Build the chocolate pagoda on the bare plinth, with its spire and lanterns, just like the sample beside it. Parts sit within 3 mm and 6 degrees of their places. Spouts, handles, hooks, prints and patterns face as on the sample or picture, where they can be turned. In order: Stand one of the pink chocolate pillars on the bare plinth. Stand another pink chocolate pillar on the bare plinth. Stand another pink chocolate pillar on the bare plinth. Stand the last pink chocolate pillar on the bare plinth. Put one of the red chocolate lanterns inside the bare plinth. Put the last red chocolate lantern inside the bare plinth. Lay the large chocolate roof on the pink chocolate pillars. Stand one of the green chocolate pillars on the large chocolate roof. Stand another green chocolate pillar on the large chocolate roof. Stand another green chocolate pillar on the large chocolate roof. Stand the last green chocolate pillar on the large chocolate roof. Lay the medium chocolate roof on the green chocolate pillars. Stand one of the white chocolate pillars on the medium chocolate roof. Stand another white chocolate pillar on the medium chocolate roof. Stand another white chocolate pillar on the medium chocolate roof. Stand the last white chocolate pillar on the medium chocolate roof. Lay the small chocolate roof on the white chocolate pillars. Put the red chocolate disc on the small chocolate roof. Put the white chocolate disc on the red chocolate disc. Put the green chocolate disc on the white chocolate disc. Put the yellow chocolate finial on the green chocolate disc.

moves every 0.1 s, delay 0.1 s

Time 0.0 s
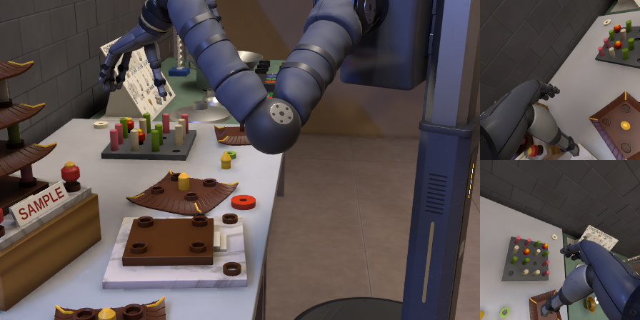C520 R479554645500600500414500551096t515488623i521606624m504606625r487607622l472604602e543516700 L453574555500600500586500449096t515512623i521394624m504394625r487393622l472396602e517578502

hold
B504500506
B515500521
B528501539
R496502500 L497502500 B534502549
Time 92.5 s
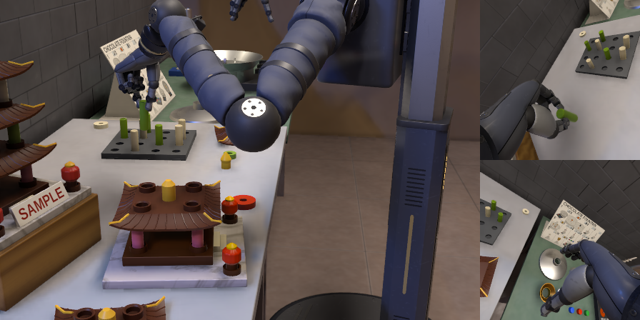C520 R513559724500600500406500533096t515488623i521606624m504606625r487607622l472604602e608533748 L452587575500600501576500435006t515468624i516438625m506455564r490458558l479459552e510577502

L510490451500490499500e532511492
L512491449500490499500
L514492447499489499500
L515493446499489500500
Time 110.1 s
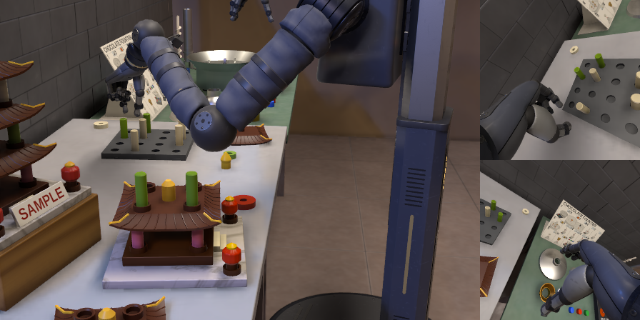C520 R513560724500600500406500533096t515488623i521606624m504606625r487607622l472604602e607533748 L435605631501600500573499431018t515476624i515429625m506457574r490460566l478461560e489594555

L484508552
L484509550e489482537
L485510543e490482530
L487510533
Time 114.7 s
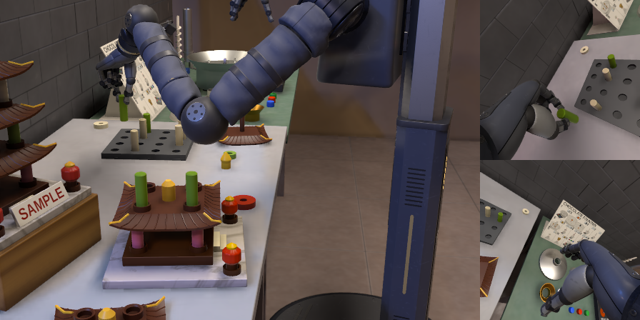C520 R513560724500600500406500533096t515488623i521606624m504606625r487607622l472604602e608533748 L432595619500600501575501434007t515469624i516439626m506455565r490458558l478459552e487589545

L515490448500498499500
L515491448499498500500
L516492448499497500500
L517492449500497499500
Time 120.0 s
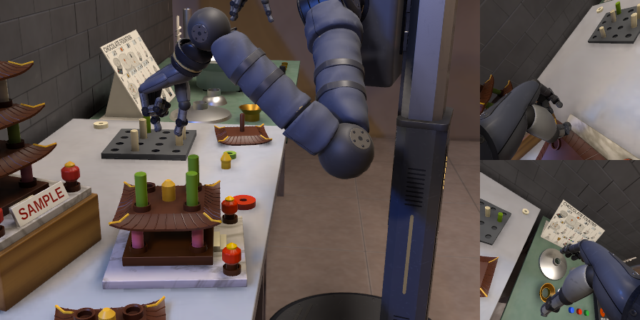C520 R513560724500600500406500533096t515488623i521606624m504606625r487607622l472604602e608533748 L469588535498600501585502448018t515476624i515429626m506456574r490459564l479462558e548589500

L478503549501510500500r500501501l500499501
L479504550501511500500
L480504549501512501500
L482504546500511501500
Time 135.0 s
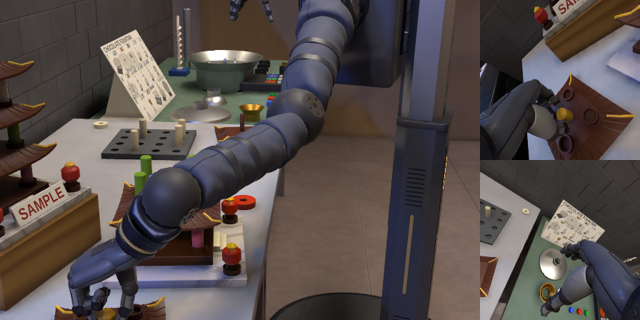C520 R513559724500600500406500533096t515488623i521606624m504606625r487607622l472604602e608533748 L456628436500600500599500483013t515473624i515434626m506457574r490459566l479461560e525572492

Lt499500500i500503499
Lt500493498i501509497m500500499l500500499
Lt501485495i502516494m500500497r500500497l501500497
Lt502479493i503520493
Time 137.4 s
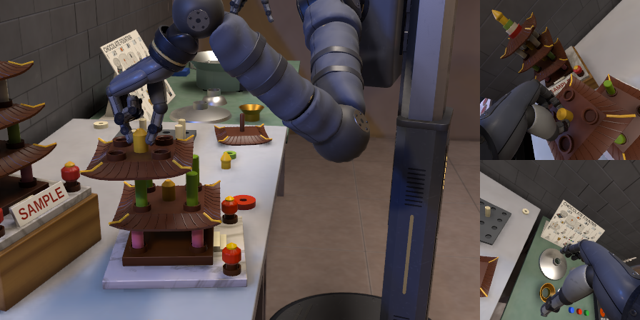C520 R513560724500600500406500533096t515488623i521606624m504606625r487607622l472604602e608533748 L464577486499600499596501473008t515470624i515438625m506455562r490457556l478459551e544579493

L514507536501502499500
L512510528
L510510521
L507509514
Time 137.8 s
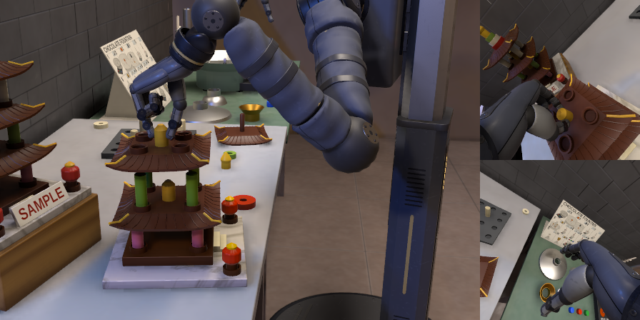C520 R513559724500600500406500533096t515488623i521606624m504606625r487607622l472604602e608533748 L470580500500600499596500471008t515470624i515438625m506455562r490457556l478459551e549585497

L505508508
L503504504
L501501501
hold
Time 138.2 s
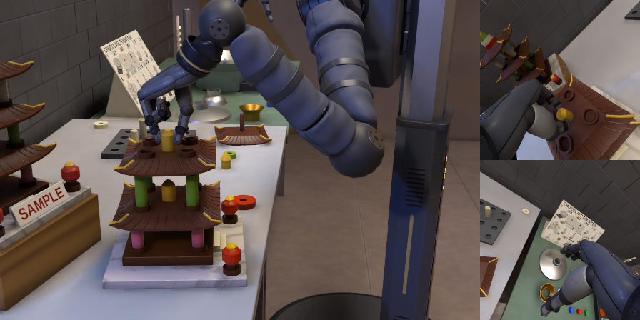C520 R513559724500600500406500533096t515488623i521606624m504606625r487607622l472604602e608533748 L472583503500600500596500471008t515470624i515438625m506455562r490457556l478459551e552588499

hold
L500500500501500502500
L500502499501500503500
L500504499501500503500
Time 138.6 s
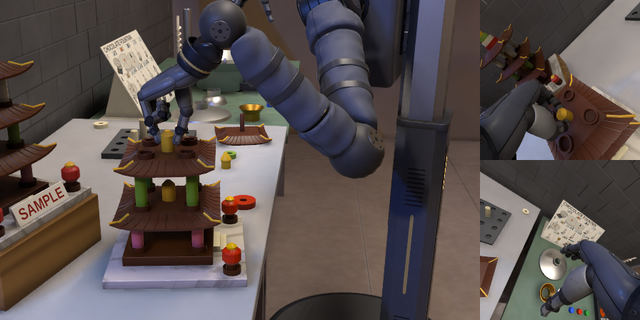C520 R513559724500600500406500533096t515488623i521606624m504606625r487607622l472604602e608533748 L472583503499600501596501471008t515470624i515438625m506455562r490457556l478459551e552588500

L499505500
L500506500
L500506500
L500506500
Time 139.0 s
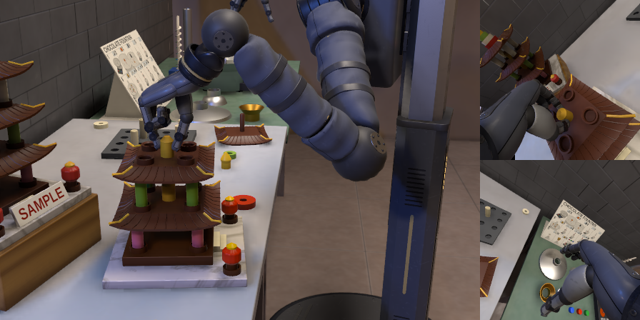C520 R513559724500600500406500533096t515488623i521606624m504606625r487607622l472604602e608533748 L472586503496600501596504471008t515470624i515438625m506455562r490457556l478459551e554590502

L500504501
hold
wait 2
L500500500t501490498i502510497
Lt501500500i500501500
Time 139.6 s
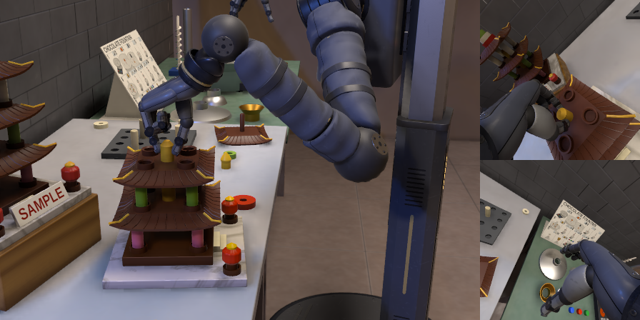C520 R513559724500600500406500533096t515488623i521606624m504606625r487607622l472604602e608533748 L471588503496600501596504471009t515471624i515438625m506455562r490457556l478459551e555591502

Lt500502500i500499500
Lt500502500i500497500
Lt500503500i500497500
Lt500506500i500493500m500500502r500501502l500501502
Lt500505500m500501507r500504503l501503503
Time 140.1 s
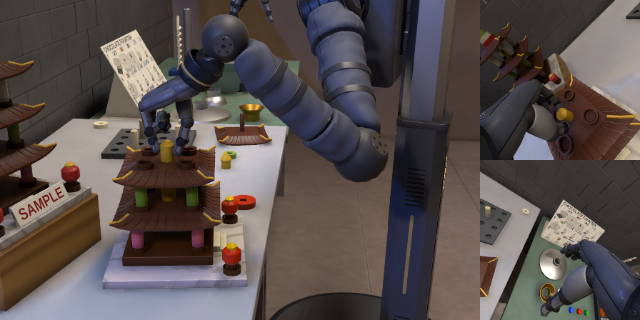C520 R513560724500600500406500533096t515488623i521606624m504606625r487607622l472604602e608533748 L471588503496600501596504471013t515473624i515435626m506455562r490457556l478459551e555591502

Lt500502500m500500507r500501505l500502505
Lm500500506r500501503l500501503
Lm500500502r500499505l500500502
L501497500m500500502r500501505l501500502
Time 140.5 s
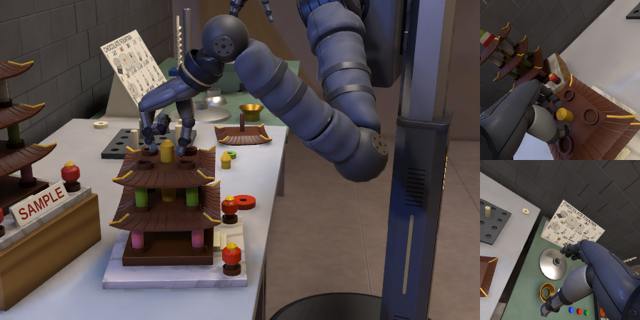C520 R513560724500600500406500533096t515488623i521606624m504606625r487607622l472604602e608533748 L472588503496600501596504471020t515477624i515429626m506456569r490459560l478461555e555591502

L501492500m500500502r500501505
L500486501m500500502r500500502
L499482503m500500502r500500501l500500502
L498485513m500500502
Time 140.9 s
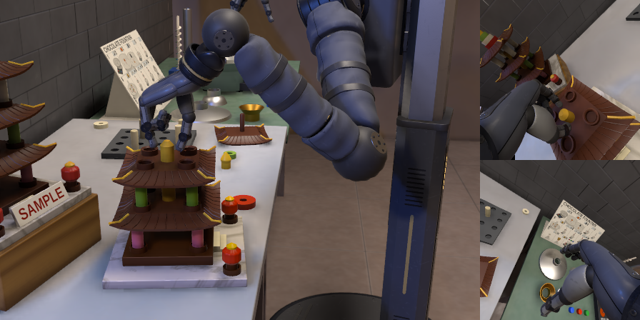C520 R513559724500600500406500533096t515488623i521606624m504606625r487607622l472604602e608533748 L472584503496600501596504471020t515477624i515429626m506456572r490460566l479461557e553590501

L495492530500502500500m500500502
L493498544500505500500l500500501
L491500552499509500500
L490502554500512500500
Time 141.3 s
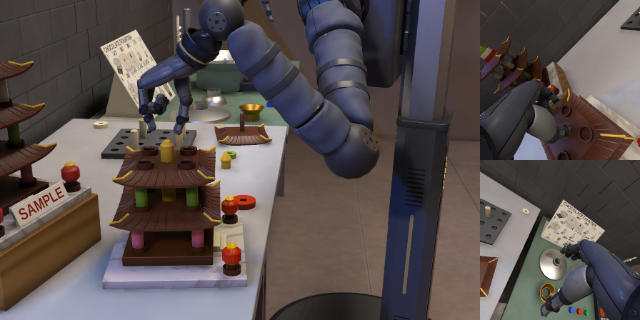C520 R513559724500600500406500533096t515488623i521606624m504606625r487607622l472604602e608533748 L470580514496600501595504468019t515477624i515429626m506456574r490460566l479461559e549588499

L490503554500513500500
L489503554500515500500
L488503555500517500500
L488504555501518500500
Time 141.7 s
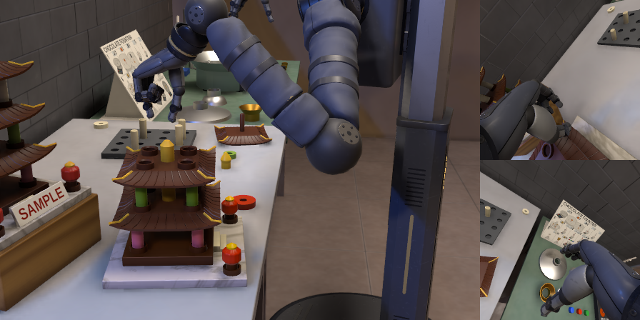C520 R513559724500600500406500533096t515488623i521606624m504606625r487607622l472604602e608533748 L466581534497600500588503453019t515477624i515429626m506456574r490460566l478461560e541585497

L487504555501518500500e465474491
L487504552500518500500
L487504549500517500500
L488504544501515500500
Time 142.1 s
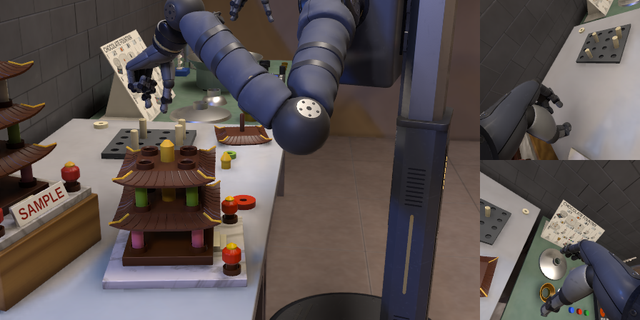C520 R513560724500600500406500533096t515488623i521606624m504606625r487607622l472604602e608533748 L460583560498600500571502430019t515477624i515429626m506456574r490460566l478461560e526574493

L490504536501513500500
L491503530501511500500e472480506
L491503528501510500500e473498514
L489504533501511500500e469518526
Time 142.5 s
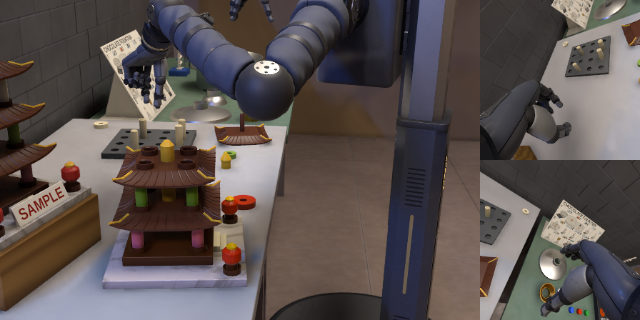C520 R513559724500600500406500533096t515488623i521606624m504606625r487607622l472604602e608533748 L456585576499600500556501417019t515477624i515429626m506456574r490460566l478461560e511560493

L487506542500513500500e463531540
L485508549500514500500
L484509552500515500500
L484510552500514500500
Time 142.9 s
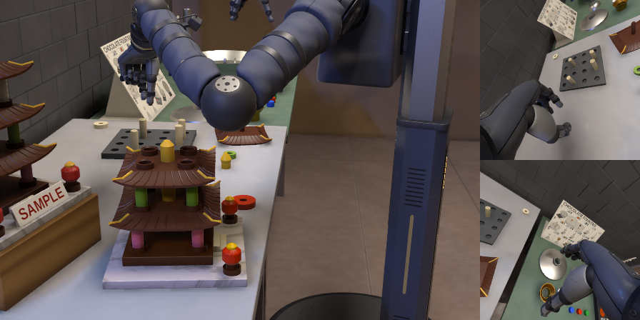C520 R513559723500600500406500533096t515488623i521606624m504606625r487607622l472604602e608533748 L450588593500600500540501408019t515477624i515429626m506456574r490460566l478461560e496571508

L484511552500513501500
L484514551500511501500
L484518549500510500500
L484523546500507500500
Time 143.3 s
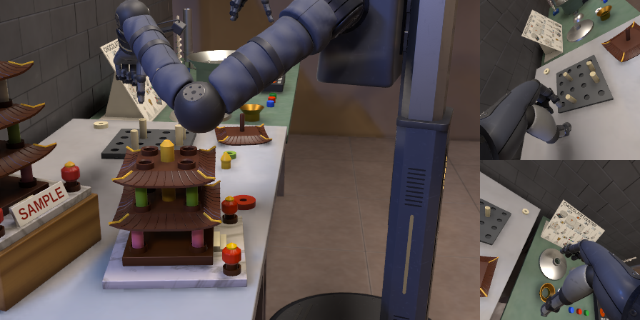C520 R513559724500600500406500533096t515488623i521606624m504606625r487607622l472604602e608533748 L443593615500600500521500402019t515477624i515429626m506456574r490460566l478461560e484577531

L485528542
L487531533
L491531521
L495528511
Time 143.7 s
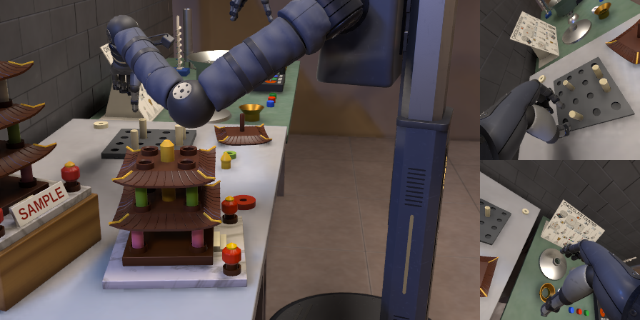C520 R513560724500600500406500533096t515488623i521606624m504606625r487607622l472604602e608533748 L437604634500600499514499401019t515477624i515429626m506456574r490460566l478461560e480581548

L497522504
L499513501
L500505500
hold
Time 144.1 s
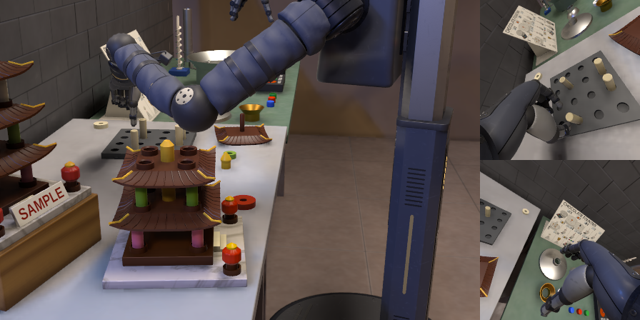C520 R513560724500600500406500533096t515488623i521606624m504606625r487607622l472604602e608533748 L435613637500600499515499401019t515477624i515429626m506456574r490460566l478461560e481584551

hold
hold
L499505499
L499511499500501500500
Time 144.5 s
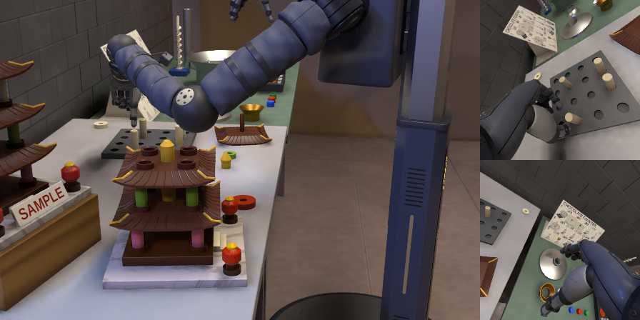C520 R513560724500600500406500533096t515488623i521606624m504606625r487607622l472604602e608533748 L435614637500600500515500401019t515477624i515429626m506456574r490460566l478461560e481584551

L499515500
L499517500
L500515500
L500511500
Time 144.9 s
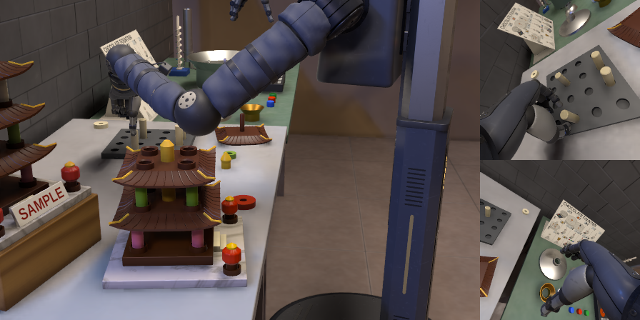C520 R513560724500600500406500533096t515488623i521606624m504606625r487607622l472604602e608533748 L435619637500600500514500401019t515477624i515429626m506456574r490460566l478461560e483586551

L500506500
hold
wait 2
Lt500496500i500506499
hold
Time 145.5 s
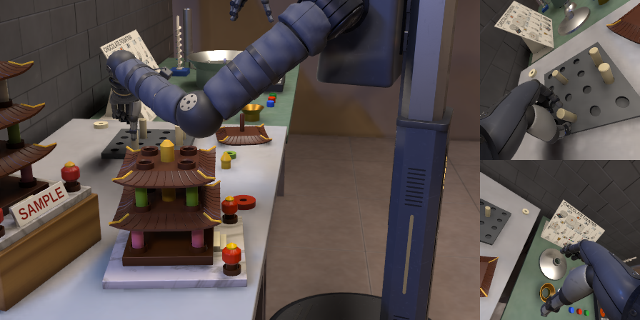C520 R513560724500600500406500533096t515488623i521606624m504606625r487607622l472604602e608533748 L435622637500600500514500401019t515477624i515429626m506456574r490460566l478461560e483587551

Lt500496500i500506500
Lt500496500i500504500
Li500504500
Lt500497500i500505500
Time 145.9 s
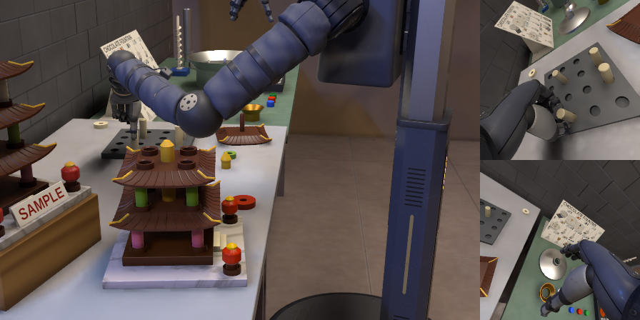C520 R513560724500600500406500533096t515488623i521606624m504606625r487607622l472604602e608533748 L435622637500600500514500401012t515473624i516435625m506456574r490460566l478461560e483587551

Lt500496500i500504500
Lt500499500i500501500
Lt500497499i500504499m500500499
Lt500494498i501507497m500500497r500500497l501500497
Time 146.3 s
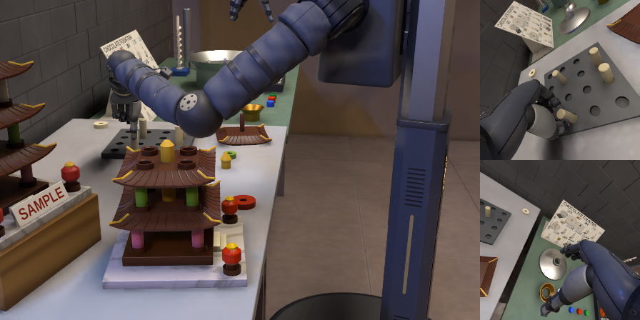C520 R513560724500600500406500533096t515488623i521606624m504606625r487607622l472604602e608533748 L435622637500600500514500401008t515471624i515438626m506456574r490460566l478461560e483587551

Li501507498
Lt500492498i501507498m500500497r500500497e505508505
Lm500500497r500500497l501500497e509512509
L501498500m500500497e508511509
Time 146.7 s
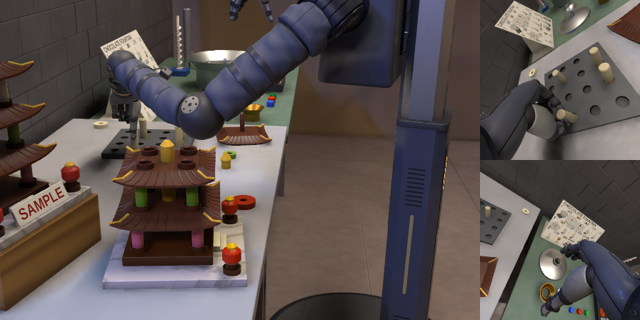C520 R513560724500600500406500533096t515488623i521606624m504606625r487607622l472604602e608533748 L435622637500600500514500401007t515470624i516440625m506456571r490460563l479461557e484588552

L500493500m500500497r500500497
L500487500t501493498m500500497r500499497l500499498
L499480499
L499475497m500500497
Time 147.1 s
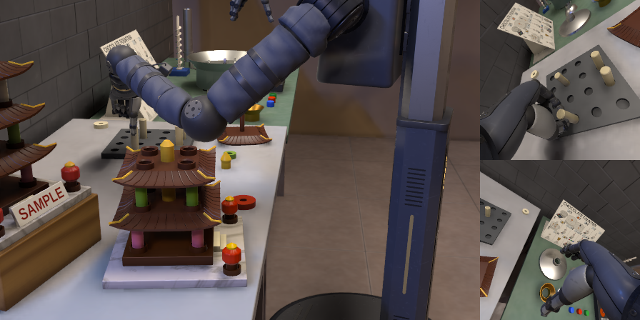C520 R513560724500600500406500533096t515488623i521606624m504606625r487607622l472604602e608533748 L435619637500600500514500401007t515470624i516439625m507456567r491459559l479461554e485590554

L498466492
L496457485500499500500t501493499r499499499l500499499
L495454476
L495455469500499500500
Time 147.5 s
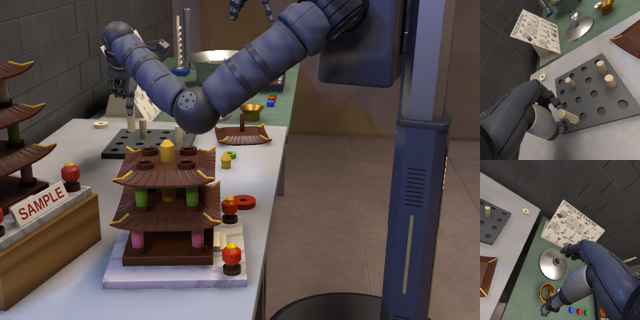C520 R513560724500600500406500533096t515488623i521606624m504606625r487607622l472604602e608533748 L434603632499600500515500401007t515470624i516439625m507456565r490459558l479460552e482585552

L495457463500498500500
L495461460500496499500e495480472
L496465459500493499500
L497469459500489500500
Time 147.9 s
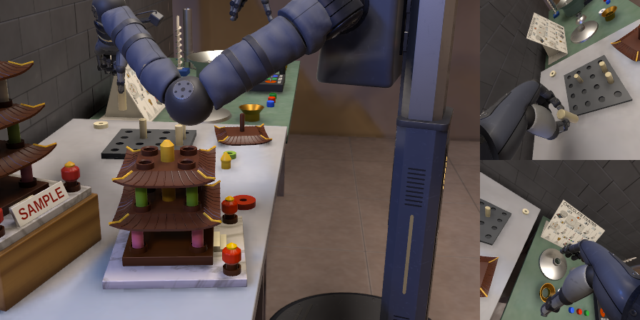C520 R513559724500600500406500533096t515488623i521606624m504606625r487607622l472604602e608533748 L432585616499600500519500402007t515470624i516439625m507456565r490458558l479459552e479577542

L499474462500485500500
L500479465500482499500
L501483468499481499500
L501484470499481500500
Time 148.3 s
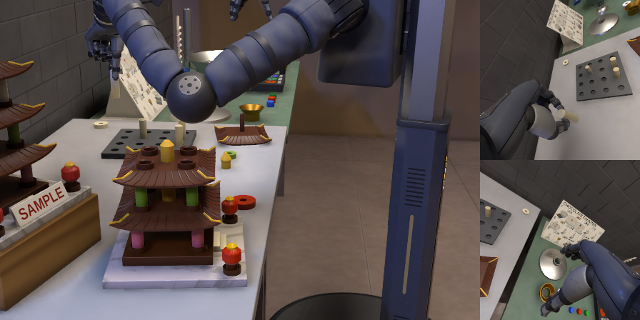C520 R513560724500600500406500533096t515488623i521606624m504606625r487607622l472604602e608533748 L432575600500600500541500409007t515470624i516439625m507456565r490458558l479459552e481573530

L501485471500481500500
L502487471500481500500
L503488472500481500500
L503489473500481500500
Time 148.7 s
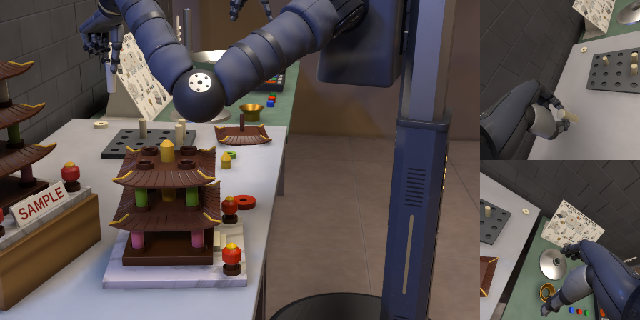C520 R513560724500600500406500533096t515488623i521606624m504606625r487607622l472604602e608533748 L432569588500600500565500424007t515470624i516439625m507456565r490458558l479459552e485570521

L503489474500481500500
L504491475500481499500
L504491475499481499500
L505492475499481500500
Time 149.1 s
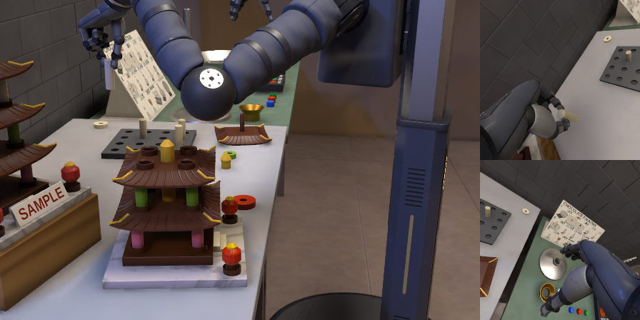C520 R513560724500600500406500533096t515488623i521606624m504606625r487607622l472604602e608533748 L434565577500600500584500446007t515470624i516439625m507456565r490458558l479459552e489567513

L505492475500481500500
L506493475500481500500e512485481
L506493476500481500500e513480479
L506493476500481500500e513479480
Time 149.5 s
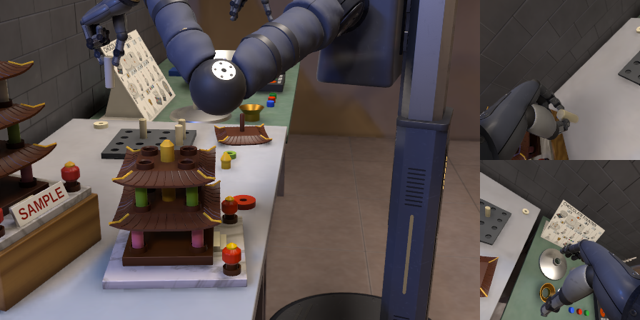C520 R513559724500600500406500533096t515488623i521606624m504606625r487607622l472604602e608533748 L436561566500600500596500472007t515470624i516439625m507456565r490458558l479459552e494562506

L507494476500481499500e514476480
L508495476499481499500e514477482
L508495476499481500500e516476482
L508495476500481500500e518472482
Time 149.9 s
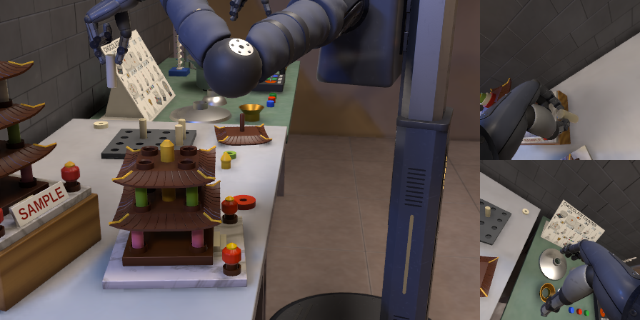C520 R513559724500600500406500533096t515488623i521606624m504606625r487607622l472604602e608533748 L439559556500600500600500500007t515470624i516439625m507456565r490458558l479459552e500553497

L509496475500481500500e520469483
L510497475500481500500e524460483
L510497475500481500500e531444483
L511496476500481499500e531442488
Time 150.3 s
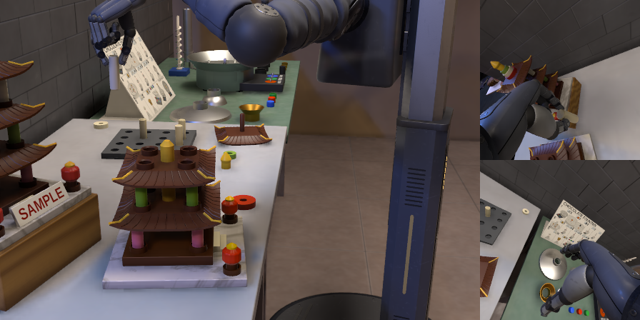C520 R513560724500600500406500533096t515488623i521606624m504606625r487607622l472604602e608533748 L443558545500600500596500528007t515470624i516439625m507456565r490458558l479459552e509539490

L512497476500481499500e526456494
L512498475500481500500e522470497
L512499474500481500500
L513499474500481500500
